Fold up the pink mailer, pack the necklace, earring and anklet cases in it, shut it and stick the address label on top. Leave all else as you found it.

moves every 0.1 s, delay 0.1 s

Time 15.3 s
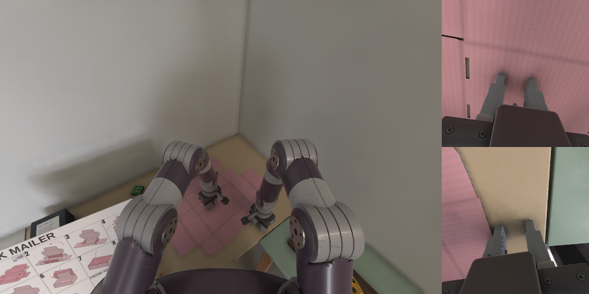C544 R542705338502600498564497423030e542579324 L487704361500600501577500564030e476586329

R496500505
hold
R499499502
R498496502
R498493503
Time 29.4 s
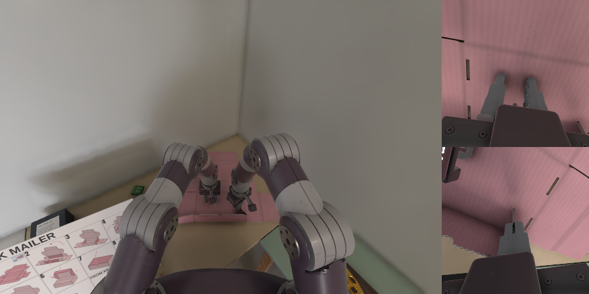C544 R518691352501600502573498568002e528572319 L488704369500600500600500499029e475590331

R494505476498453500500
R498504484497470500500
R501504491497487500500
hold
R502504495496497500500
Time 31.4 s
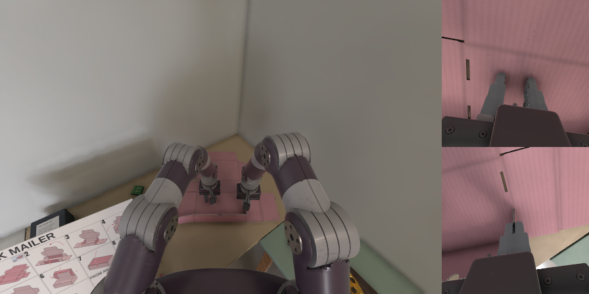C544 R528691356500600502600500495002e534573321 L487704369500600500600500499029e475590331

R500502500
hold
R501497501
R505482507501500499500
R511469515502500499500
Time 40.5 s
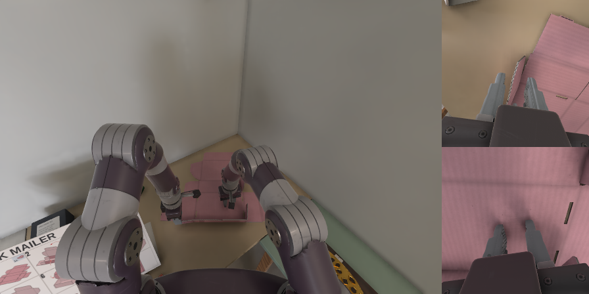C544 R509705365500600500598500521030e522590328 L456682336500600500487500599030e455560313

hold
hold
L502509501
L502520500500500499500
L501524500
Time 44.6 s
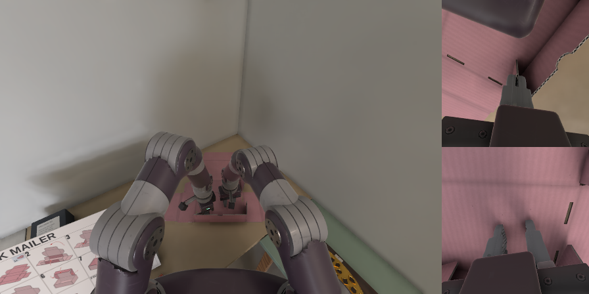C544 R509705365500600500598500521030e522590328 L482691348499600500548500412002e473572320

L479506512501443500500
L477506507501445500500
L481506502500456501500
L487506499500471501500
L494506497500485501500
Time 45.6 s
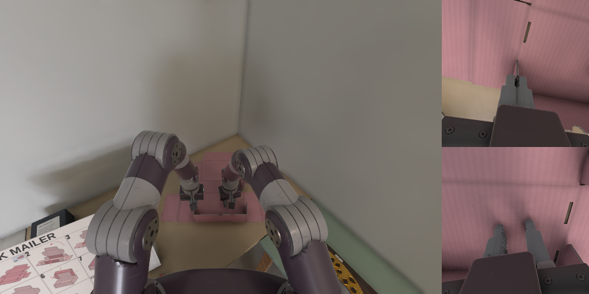C544 R510705364500600500598500522030e522590328 L470692355500600499600500504020e464574324

L500500501
L499497502
L495482508501500501500
L489469516
L480480528502500501500
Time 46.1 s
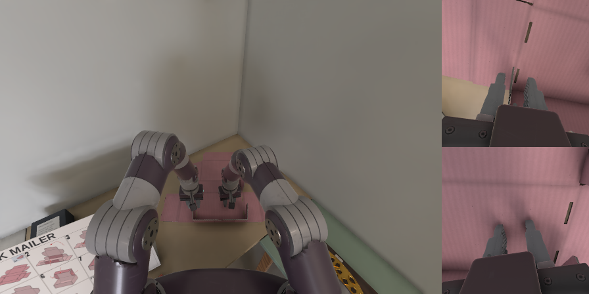C544 R509705364500600500598500522030e522590328 L469689356500600501600500505030e463572322

L473499539503501501500
L470509544504502501500
L469510545504502502500
L469511544504502502500
L471514541503502502500
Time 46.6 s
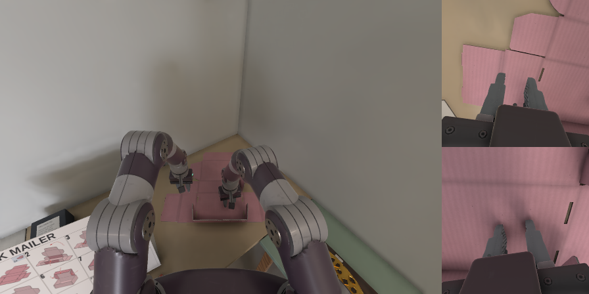C544 R510705364500600500598500522030e522589328 L455687376498600505600502503030e454577328

L478524529499501501500
L485532516495501501500
L492531507495500501500
L497524502497500501500
L499518500
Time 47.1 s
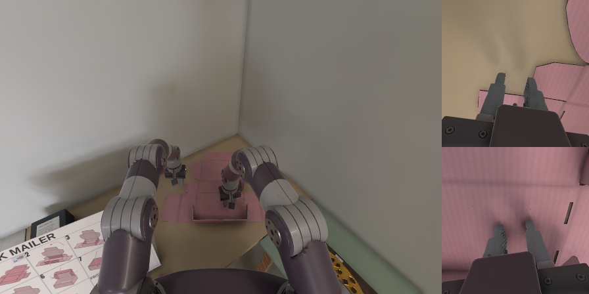C544 R510705364500600500598500522030e522589328 L444700389497600501600503500030e449597337

L500512500
L500506500
hold
hold
R499508500 L503502501
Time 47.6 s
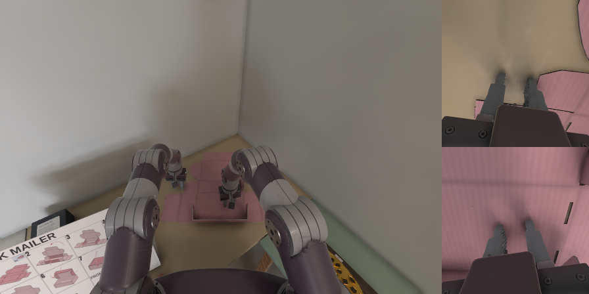C544 R509705365500600500598500522030e522590328 L444705389496600500600504500030e448602338

L506501501
R498508500 L507501501
L506501500
L505500500
hold
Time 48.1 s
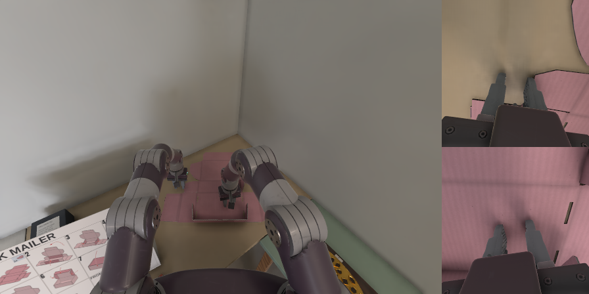C544 R509705364500600500598500521029e522590328 L445705389496600500600504500028e449602338

L504498500
L504494500
L504491500
L505489500
L507486499501500499500
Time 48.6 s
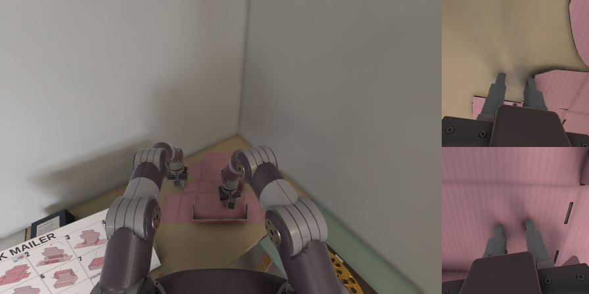C544 R509705364501600500598500521029e522590328 L446703389495600500600505500028e450600337

L509483499503500499500
L513482500504500499500
L516483500505500499500
L518485500505501499500
L521488500504501499500
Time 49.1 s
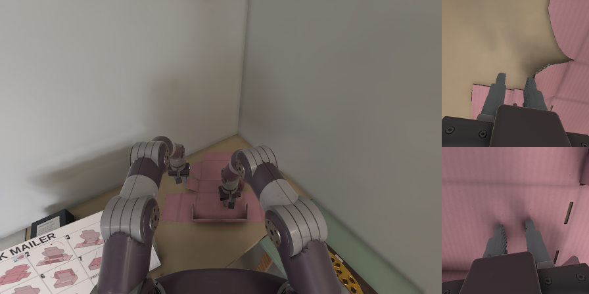C544 R509705365500600500598500521029e522590328 L450693390495600507600505501028e453590335

L523493500
L523497500
L522501500
L522504500
L522507500497500499500
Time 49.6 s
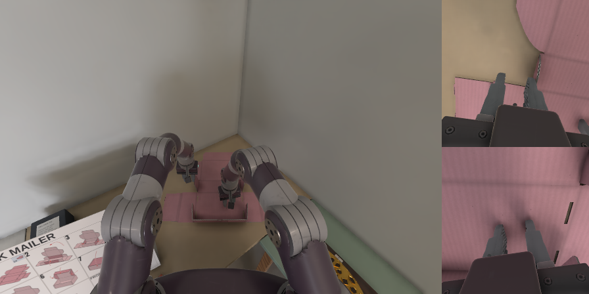C544 R509705364500600500598500521029e522590328 L461689389496599510600504500029e459586332

L522509500494500499500
L521513500494500500500
L519516500495500500500
L516518500496500500500
L512519501
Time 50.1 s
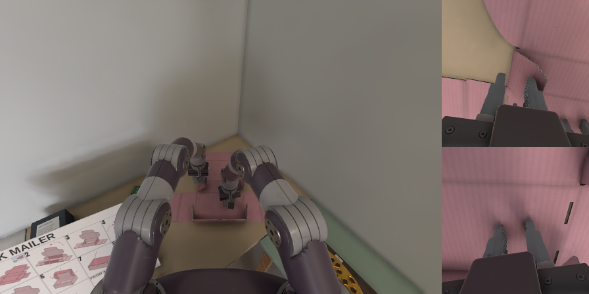C544 R509705364500600500598500521029e521590328 L473695389496600501600504500030e465595335

L507517500
L503513500
L501507500
L498499500
L491485500501500500500
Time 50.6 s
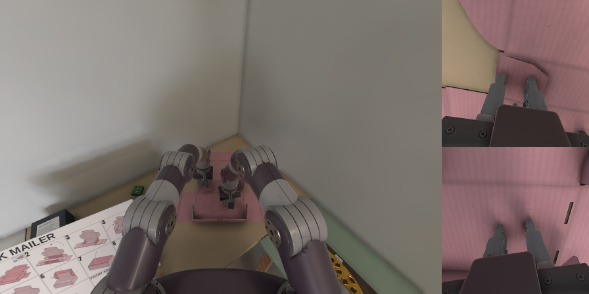C544 R509705365500600500598500521029e521590328 L477702390496600500600504500029e468603337

L482470500503500500500
L475471500506500500500
L472481500507500500500
L470492500504500500500
L472498504502500500500
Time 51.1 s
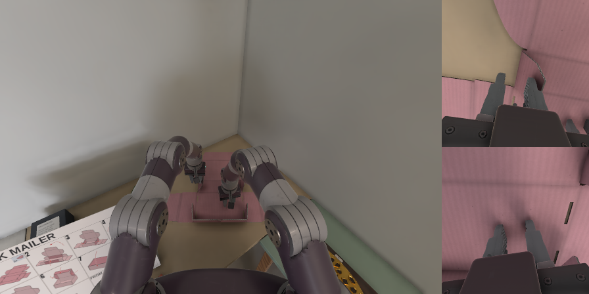C544 R509705365500600500598500521029e521590328 L467691389496600508600504501030e462589334

L482498524506500499500
L496496542510500497500
L516497540511500498500
L532499530511500499500
L525499516508500500500
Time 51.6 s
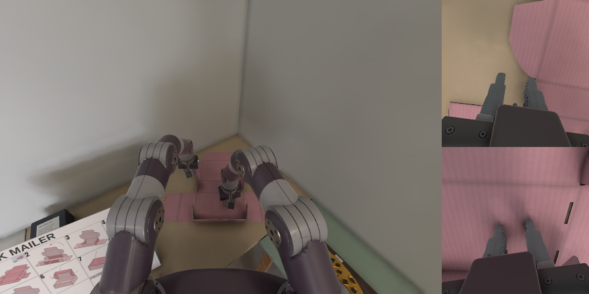C544 R509705364500600500598500521029e522590328 L462690403499598521600501501030e458593335

L510499505
hold
hold
hold
hold
L500500499
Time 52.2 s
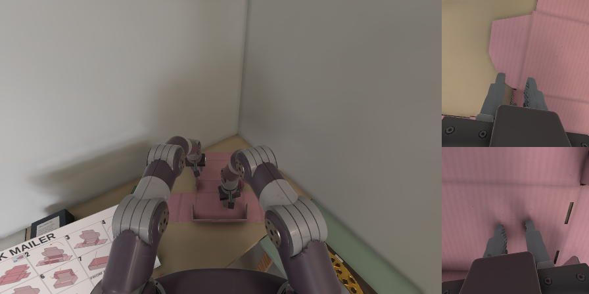C544 R509705364500600500598500521029e522590328 L469690407499596527600501501030e462594335

L499501499
hold
hold
hold
R500508500 L500499499500500500470
R500508502 L500501499
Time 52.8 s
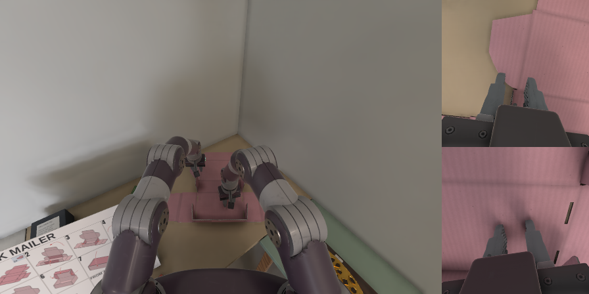C544 R509705364500600500598500521029e522590328 L468690407499596527600501501029e462594335

L501509497500501499500
L501516494
L500515493
L500510493
L500503491
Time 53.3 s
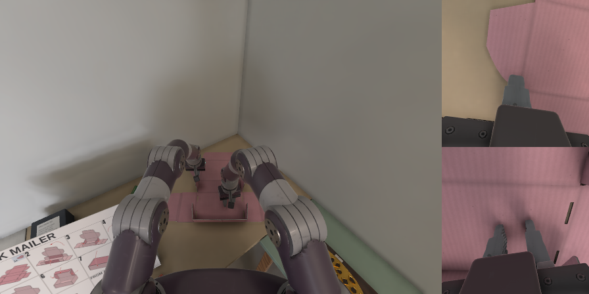C544 R509705365500600500598500521029e522590328 L469696404500596527600500500000e462596336

L501497490
L501490488
L500486484
L500484481
L500485477499500500500
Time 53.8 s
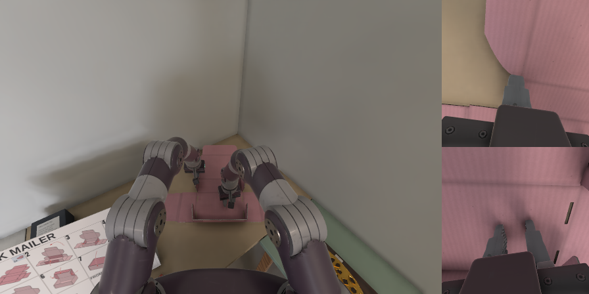C544 R509705365500600500598500521029e522590328 L469690398501596529600499500000e462589333

L500488474
L500490472
L500496470
L500501470
L500505472
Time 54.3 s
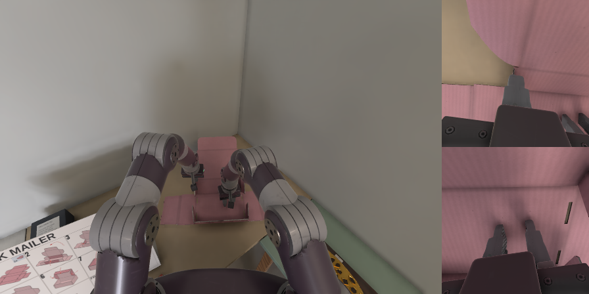C544 R509705365500600500598500521029e522590328 L469684385501595530600499500000e462576326

L500508474
L500510478
L500512483
L499512486
L499512489
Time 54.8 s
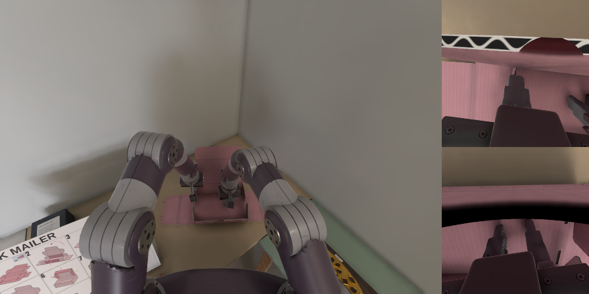C544 R509705366500600500598500521029e522590329 L469685374501596529600499500000e462572322

L500510494
L500507499
hold
hold
R501507501500501500500 L500505503499501500500
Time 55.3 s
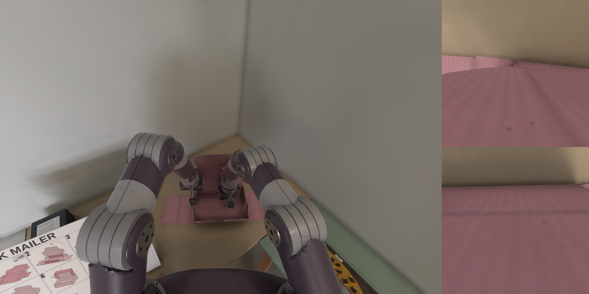C544 R509705365500600500598500521029e522590329 L469687372501596529600499500000e463572321

R501506503500503500500 L500504506499502500500
R501506505500504500500 L501504510500503500500
R501506507500504500500 L501505512500503500500
R501507507500504500500 L501508511500503500500
R501507506 L501510510500503500500
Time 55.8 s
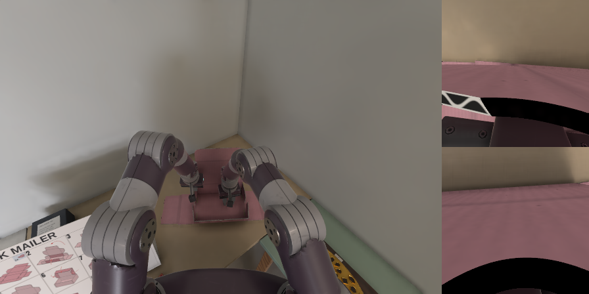C544 R509705367500600500599500516029e522591330 L469685375501596528600500496000e463572323

L500512507
R501508504500501500500
hold
hold
R501508503 L498511493500493500500
R500508502 L497509483500487500500
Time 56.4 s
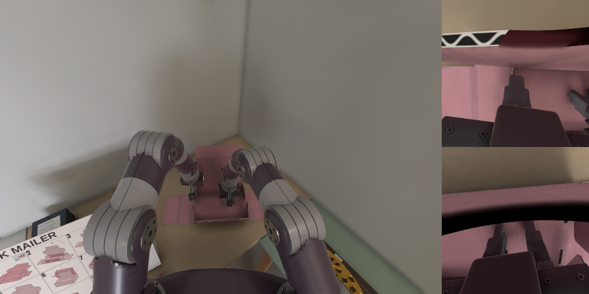C543 R509705368500600500599500515029e522591330 L470685377502596528600500493000e462573324

L498508486500491500500
L499507491
L499507494
hold
hold
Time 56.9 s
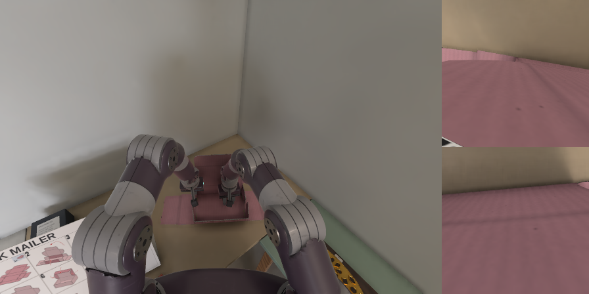C544 R509705367500600500599500515029e522591329 L469687370499596529600500505000e463572319

hold
R500497501500501500510
R502485500502501500500
R508467498510503499500
R516454497518505499500
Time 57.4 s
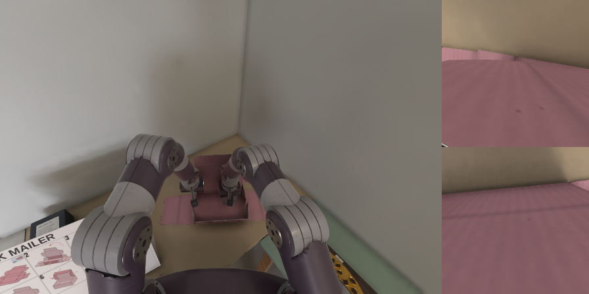C544 R510701366500600503599499514039e522588327 L469687369499596528600500505000e463572318

R522457496521504499500
R525465497521503499500
R526480498518502501500
R528499498515501502500
R529512498513500502500
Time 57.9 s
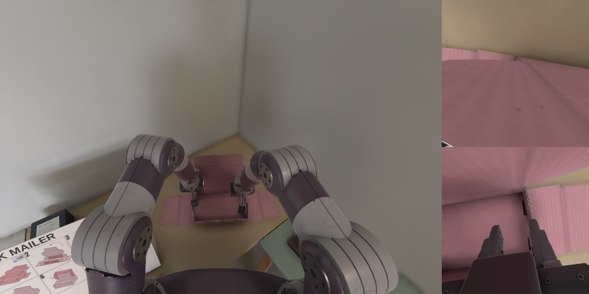C544 R523683366501592539600496507039e531571308 L469687370499596528600500505000e463572318

R520517498508500501500e516530473 Le500505503
R508519497503500501500
R501519498e502518500 Le500504503
R500519498500501501500e500514505 L499506498e500504504
R500520498e500514508 L499504498e500501506
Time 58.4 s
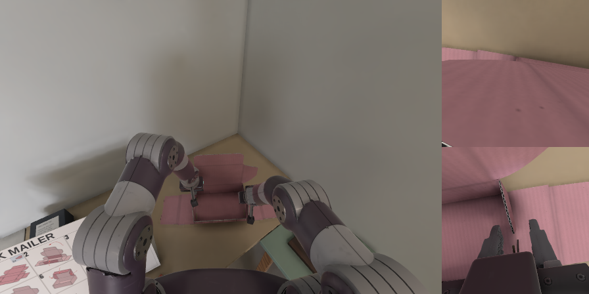C544 R530692365499588548600498506039e539584296 L469686369499596528600500505000e463571318

R500521498500500501500e500515508 L499502498e500499504
R499518501e499514509 L499500498e500499502
R498512505500500501500e498511510 Le500500501
R496507509
R496508510
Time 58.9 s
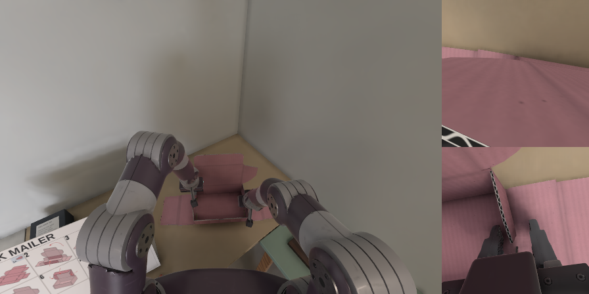C544 R529702366497588548600500506039e538591302 L469686369499596528600500506000e463571319

R496508508
R498506503
R498506502
hold
hold
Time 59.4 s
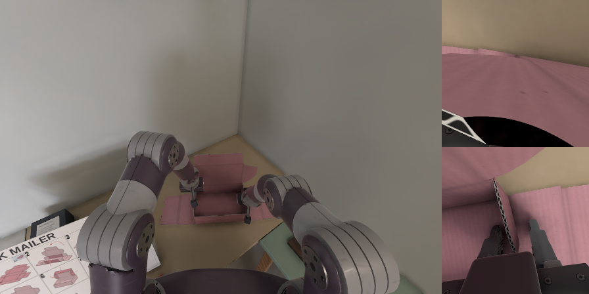C544 R528703370497588547600500506039e537593307 L469686369499596528600500506000e463571320

L500499501
L500498501
hold
hold
hold
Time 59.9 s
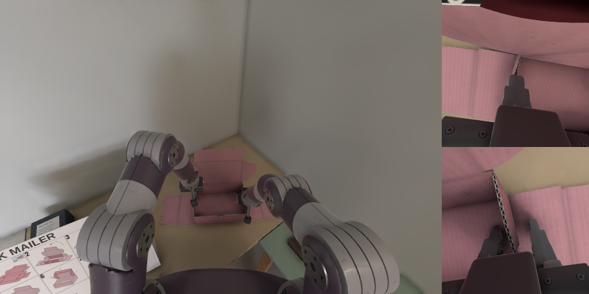C544 R528703370497588547600500506039e537593307 L469686369498596528600500505000e463570320

hold
hold
L500502500
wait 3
L499502501
L499503501
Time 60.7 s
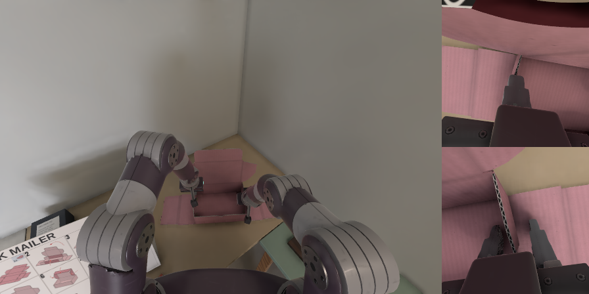C544 R528703370497588547600500506039e537593307 L469686369498596528600500506000e463570320

hold
hold
L500503500
L500503499
hold
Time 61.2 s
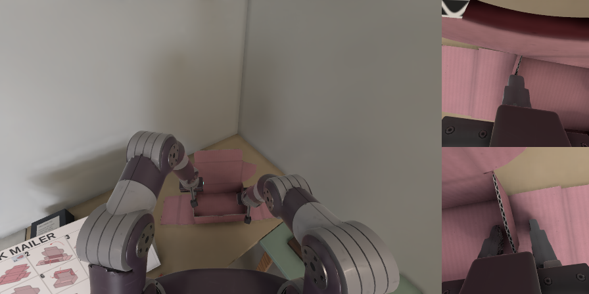C544 R528703370497588547600500506039e537593307 L469686369498596528600500506000e463571320

L499502500
hold
hold
R498506501501500500460
hold
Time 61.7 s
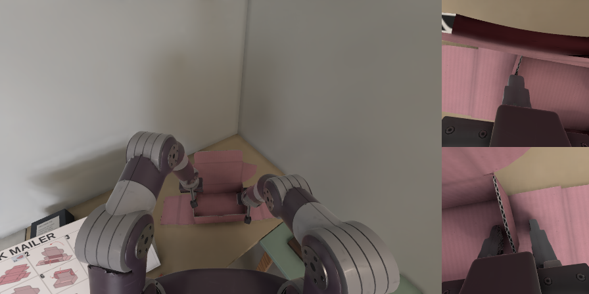C544 R528703370497588547600500506039e537593307 L469686369499596528600500505000e463571320

R499507501
hold
hold
hold
L501500499
L502493497
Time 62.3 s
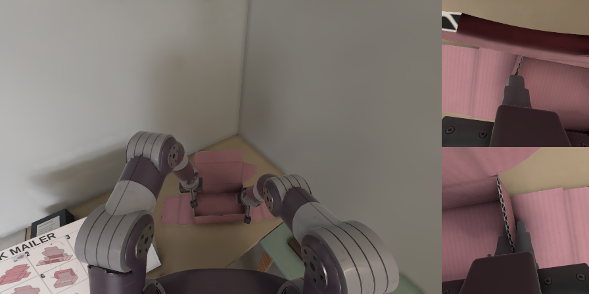C544 R528703370497588547600500506006e537593307 L469686369499596528600500505000e464571319

R501506501 L501485494
R501504500 L490483489497500500500
R501501500 L476488484493500500500
R501501500501501500500 L463498483490500500500
R500500501501502500500 L454506485489500501500
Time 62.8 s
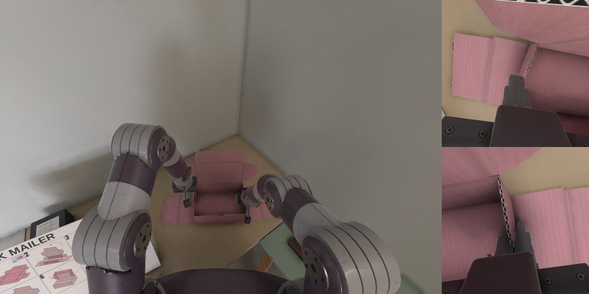C544 R528703369497588547600500506006e537592306 L461680362499598521600500505000e460563317

R500500501501503500500 L451513493490501501500
R499500501501503500500 L451519502491502501500
R499500501501503500500 L453523509493502501500
R499501501501503500500 L455525513494502501500
R500502500 L461529512495502502500
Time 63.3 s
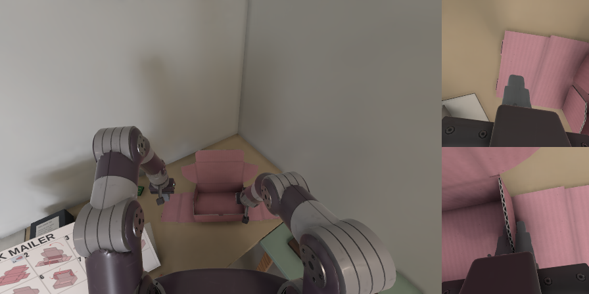C544 R528703370500588548600500501006e536592307 L436690362498600505600501502000e444571324

R501504500 L469531510497502502500
R501506500 L483520505
R501507500 L494507501500501501500
R501508500
hold
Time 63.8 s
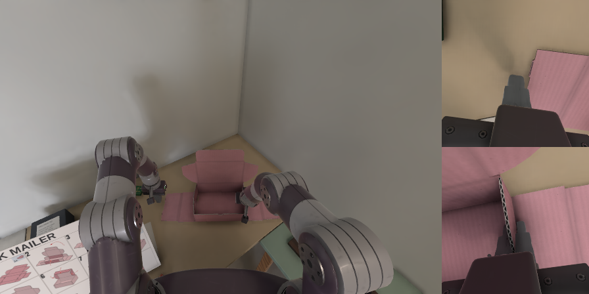C544 R528703371500588548600500500006e536592309 L425700367497600500600503499000e435584331

hold
hold
hold
L501499501
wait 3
L523498497500499499500
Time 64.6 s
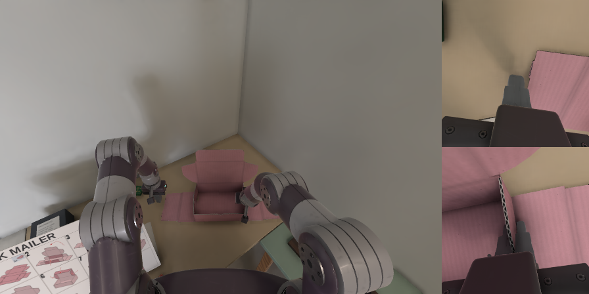C544 R528703370500588548600500500006e536592309 L425700367497600500600503499000e435584331

L545497495
L553497494500499499500
L553498494
L552498494499499498500
L550498494
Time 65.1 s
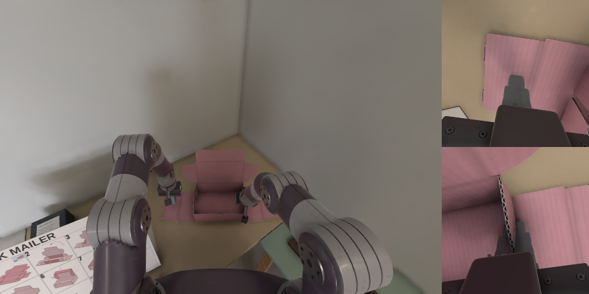C544 R528703371500588548600500500006e535592309 L446699364498600501600502501000e449581331

L543498495
L535499497
L529500500
L520500501
L492500501
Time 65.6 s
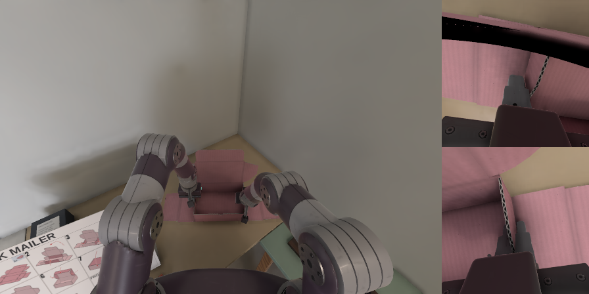C544 R528703370500588548600500500006e535592309 L467698362499600500600501501000e463580329

L464500500
L450501501
L448502503500500501500
L449503504500499502500
L450503504
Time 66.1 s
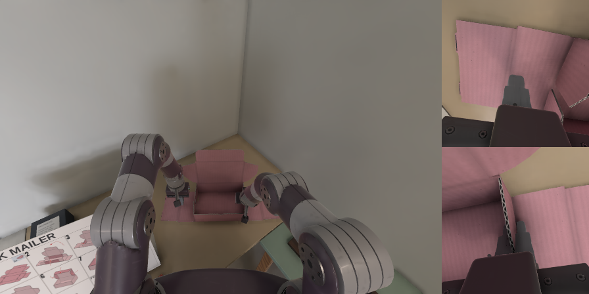C544 R528703370500588548600500500006e536592308 L450699363500600500600500501000e451580330

L454502504500500502500
L461503504
L475507502500500502500
L487511501
L495512501
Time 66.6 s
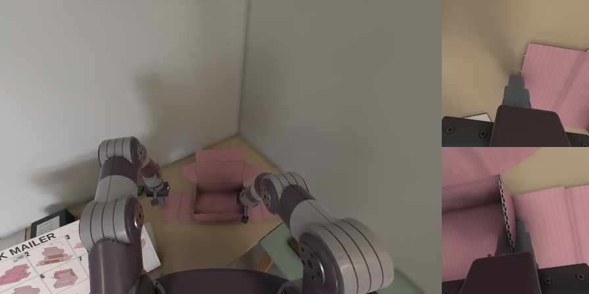C544 R528703370500588548600500500006e536592308 L428701365498600500600502502000e437584330

L500511501
L501506500
hold
hold
hold
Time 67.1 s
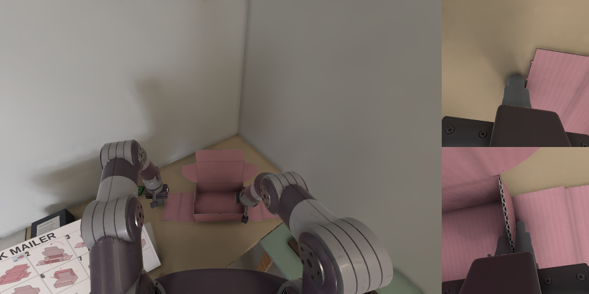C544 R528703371500588548600500500006e535592309 L426705365497600500600503502000e436588332

R500508500 L504501500
R499508500 L507500500
L508500501
L507500501
L507500500
L505499500
